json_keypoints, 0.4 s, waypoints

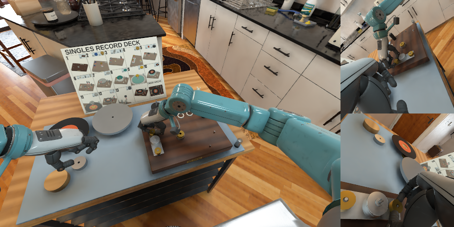R 486 -61 61, -1 -1 -100, 53 85 -1, 9, tips 17 29 107, 18 63 108, 7 44 67. L 387 151 174, 1 0 -100, -42 91 0, 19, tips 17 -23 106, 17 -70 108, 6 -44 74. Base. Head -18 49. Camera 143 -24 561, 63 -20 -75, -30 -95 0
{"right": {"points": [487.1, -60.1, 180.9, 478.7, -73.4, 61.1, 494.1, -48.9, 60.8], "thumb": [16.7, 29.4, 106.6], "index": [18.3, 63.1, 107.6], "middle": [6.6, 43.6, 67.2]}, "left": {"points": [386.6, 150.9, 293.6, 379.1, 168.9, 173.6, 395.3, 133.7, 173.6], "thumb": [16.9, -23.3, 106.5], "index": [16.9, -70.4, 107.9], "middle": [6.4, -43.7, 74.0]}, "base": [0.0, 0.0, 0.000], "head": [-0.310, 0.848]}

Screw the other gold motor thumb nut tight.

{"right": {"points": [485.8, -59.4, 180.0, 477.6, -74.1, 60.1, 492.8, -46.4, 59.8], "thumb": [16.4, 27.3, 106.6], "index": [18.4, 65.3, 107.9], "middle": [6.6, 43.5, 69.2]}, "left": {"points": [386.6, 151.2, 293.4, 379.1, 169.3, 173.4, 395.4, 134.0, 173.4], "thumb": [16.8, -23.3, 106.5], "index": [16.9, -70.5, 107.9], "middle": [6.4, -43.7, 74.1]}, "base": [0.0, 0.1, 0.000]}
